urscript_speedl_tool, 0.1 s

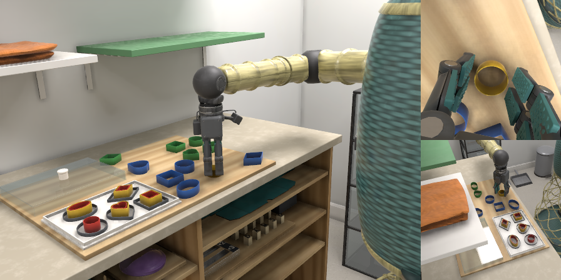R -9 428 1083, 1 100 0, 0 0 -100, 53. Camera 469, -1 31 95, 100 4 0

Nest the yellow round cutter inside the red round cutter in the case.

speedl(in_tool([-0.002, -0.003, 0.000, 0.00, 0.00, 0.00]), a=5)
rq_move(168)
